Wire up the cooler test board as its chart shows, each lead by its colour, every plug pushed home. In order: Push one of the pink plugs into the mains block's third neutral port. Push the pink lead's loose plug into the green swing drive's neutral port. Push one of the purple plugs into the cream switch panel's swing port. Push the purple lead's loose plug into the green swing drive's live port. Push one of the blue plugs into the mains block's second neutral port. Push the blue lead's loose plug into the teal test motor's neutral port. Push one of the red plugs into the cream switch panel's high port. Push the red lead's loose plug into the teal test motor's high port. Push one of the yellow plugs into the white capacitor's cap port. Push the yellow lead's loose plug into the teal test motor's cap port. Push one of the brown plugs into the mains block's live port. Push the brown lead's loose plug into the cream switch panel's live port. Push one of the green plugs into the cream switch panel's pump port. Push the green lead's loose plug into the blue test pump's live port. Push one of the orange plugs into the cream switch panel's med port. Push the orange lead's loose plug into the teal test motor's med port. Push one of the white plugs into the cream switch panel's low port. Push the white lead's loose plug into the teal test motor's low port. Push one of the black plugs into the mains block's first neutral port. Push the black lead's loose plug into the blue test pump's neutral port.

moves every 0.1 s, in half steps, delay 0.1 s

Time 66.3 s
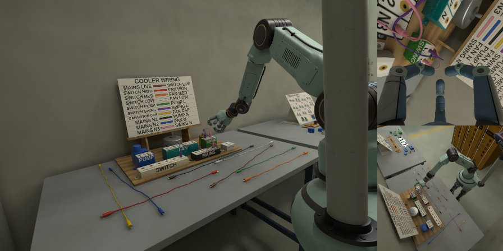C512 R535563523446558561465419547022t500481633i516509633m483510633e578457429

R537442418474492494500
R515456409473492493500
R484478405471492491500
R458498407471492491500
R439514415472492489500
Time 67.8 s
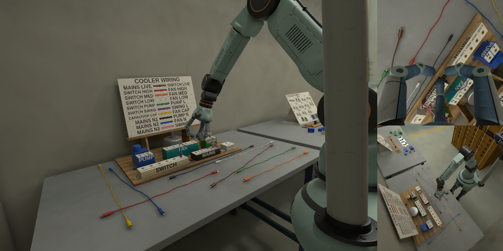C512 R501564457470595496439484578022t500481633i516509633m483510633e560446408

R429524426479498477500
R428524423479500477500
R428524423480500475500
R428524423482500475500
R428524423486500477500
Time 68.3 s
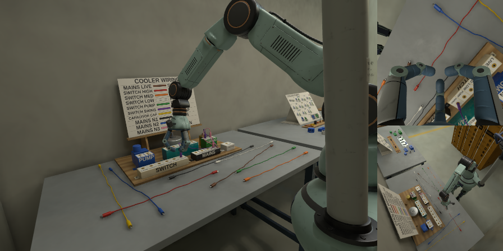C512 R482571435493597476438515577022t500481633i516509633m483510633e541458407

R428526423486500475500
R431534420488500476500
R439544421490502477500
R459554430492502477500
R481566440493502480500
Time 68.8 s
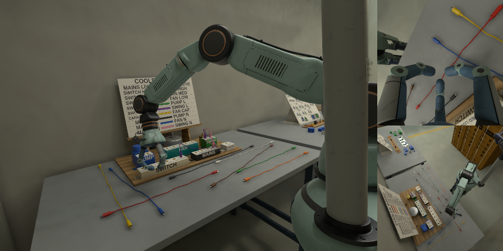C512 R463580413516592465445538574022t500481633i516509633m483510633e521478402

R496564455496502488500
R508552471498500495500
R509534482499500497500
R505516493
hold
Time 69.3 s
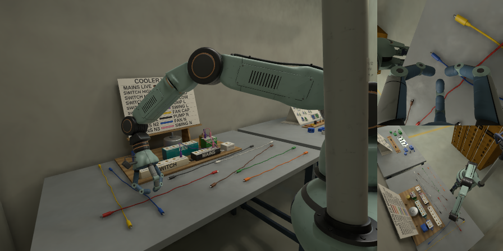C512 R462594401527588462451547573022t500481633i516509633m483510633e513491399

hold
hold
R508516490500502500500
R515534478
R518546473500504500500
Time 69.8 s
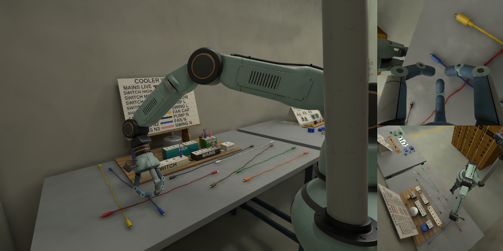C512 R464598399526588461451547574022t500481633i516509633m483510633e513491399

R517552474
R511544483
R504532491
hold
R501510498i501501501
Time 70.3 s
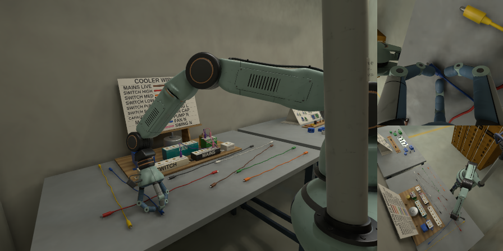C512 R466607395525589461452547575021t500481632i516508632m484508632e512494398

Ri501502501
Rm500502501
Rt500504500i497500501m504500501
Ri497499501m504499501
Ri497499501
Rt500504501i496499501m504498501
Ri496498501m504498501
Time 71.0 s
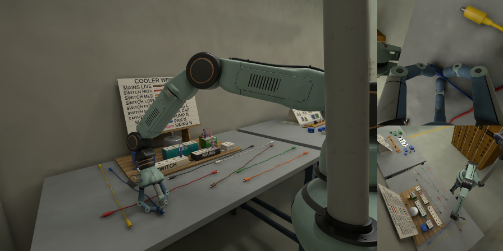C512 R467607395525588461452547575015t500482632i513507632m487507632e512494398

Ri496498500m504498500
Rt500499501i496498500m501500500
Ri495498500
Ri499500499m502500499
Rt500505498i494497495m508497495
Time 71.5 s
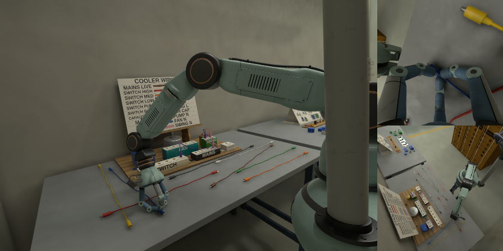C512 R467607395525588461452547574010t500481632i508504633m490505633e512494398

Rt500511495i488494489m514493489
Rt500514493i483491485m518491485
R500504500
R499484502499500502500t500506498
R498460506t500506499i483493486m518493486
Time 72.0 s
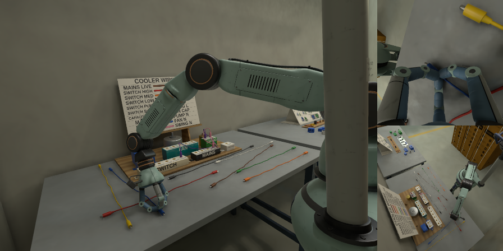C512 R466608395525588461452547575002t500490627i508501631m491502631e512493398

R494436510497500503500
R491418511496500505500t500506498i482493486m519493486
R486404507496498509500t500507497i481492485m519492485
R479396498495498511500
R474396483493498512500t500508496i480492484m520492484
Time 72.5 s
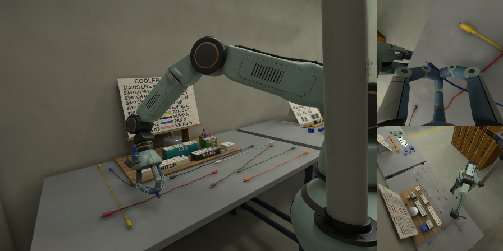C512 R464589397521589459450546573001t500491629i508501633m492501633e517482398

R470402473495498513500i480492483m520492483
R464404462495498513500m521492482
R460412454495498513500t500509495i479491482
R459414451496498516500
R458412449498500516500m521491482
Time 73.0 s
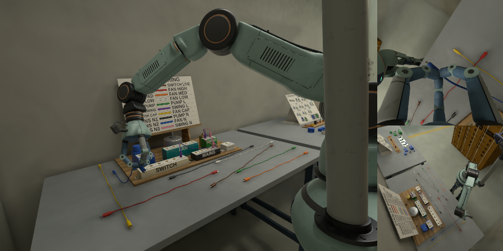C512 R453560387509589455442541570000t500491630i507501634m492501634e524466390

R458412449498500516500t500509494
R458416449498500516500
R458414449500500517500m522491481
R460416449500500517500
R461414452500500517500
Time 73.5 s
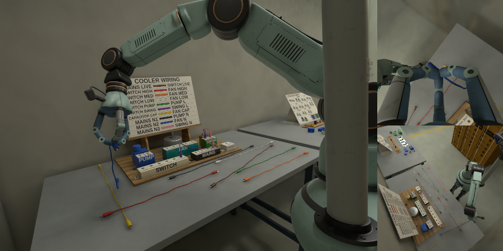C512 R441535373495589455436532570000t500491630i507501634m492501634e527458382

R468414457501500518500
R503434488503500519500
R542460524503502519500
R570492552503502519500i478491481
R579518566504500517500
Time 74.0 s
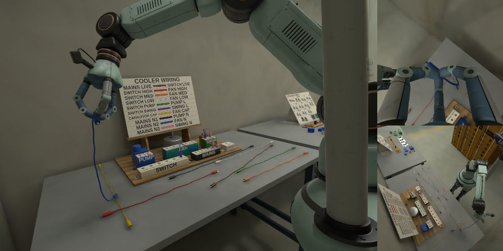C512 R440519369481588457432520571000t500491630i508501634m492501634e536449380

R579532566504500517500
R581534567507502516500
R583532568508502516500
R581532567508502516500
R580532569511502515500
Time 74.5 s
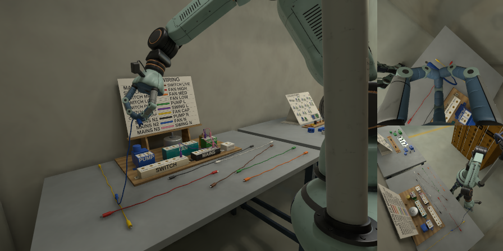C512 R462526388465586462431504572000t500491630i507501634m492501634e558437383

R579532566512502513500t500510493
R577532566512502513500
R577532566511504515500
R578534568511504515500
R580534569512504513500
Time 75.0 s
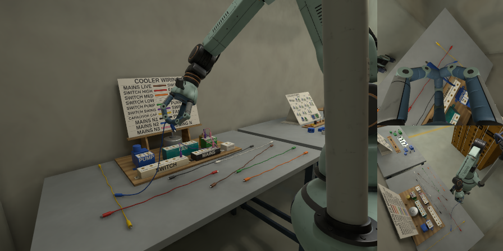C512 R486536409450582472435485574000t500491630i507501634m492501635e573432384

R578532568514504512500
R579532566514504512500
R579534566515504510500
R576534568515504510500
R577534570517504511500
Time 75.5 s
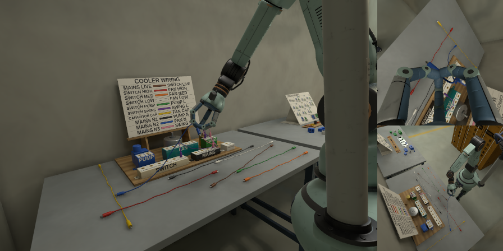C512 R506544426440578484440469574000t500491630i507501635m492501635e578432387

R578532568517504511500
R580532569518506509500
R578532568516506509500
R578534568516506509500
R577534570517506507500
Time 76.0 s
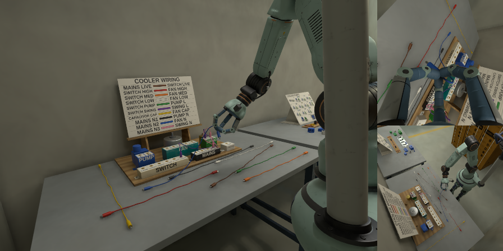C512 R528553445432573498447453570000t500491630i507501635m492501635e582435398

R577532570517506505500
R580534569519506506500
R578534568517508505500
R577532570517508505500
R578532568517506505500
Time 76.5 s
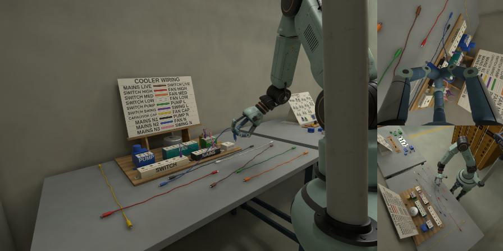C512 R550562465428568513454439565000t500492630i507501635m492501635e590443415

R578534568517506505500
R578534568516508502500
R578532568517508500500
R575532571517508500500
R559530573517508500500
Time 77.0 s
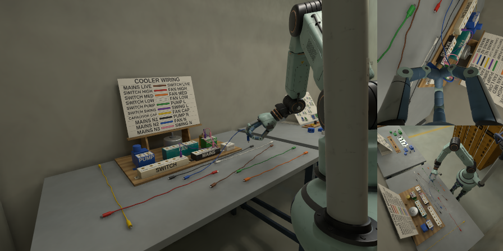C512 R572571484426562527460428556000t500492630i507501635m492501635e604455429

R503518566517508500500
R446504554515508500500
R406492531516508498500
R391484514516510498500
R388480504516508498500
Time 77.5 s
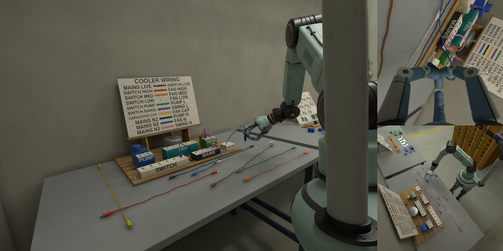C512 R566574501429556542463419546000t500492630i507501635m492501635e598461435

R384480503516508498500
R386482505514508497500
R387484513512508496500
R395494524512506496500
R401510536510504497500
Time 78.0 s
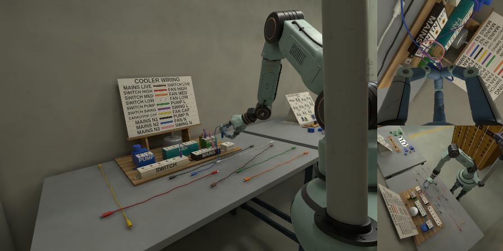C512 R535570504434552554463415538000t500492630i507501635m492501635e578459431

R427536537507504499500
R454558533505504498500
R479562520
R493554506
R498528499502500501500
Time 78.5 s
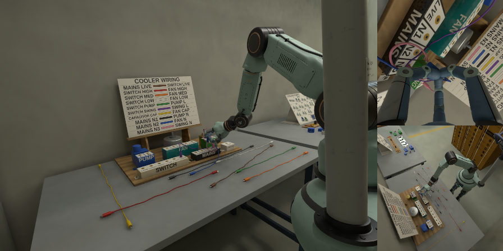C512 R521582512437551558463414535000t500492630i507501635m492501635e570472439

R500508500
R500502500
hold
hold
hold
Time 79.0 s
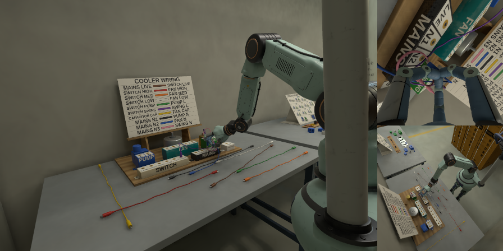C512 R521584512437551559463414534000t500492630i507501635m492501635e569473439

hold
hold
hold
hold
hold
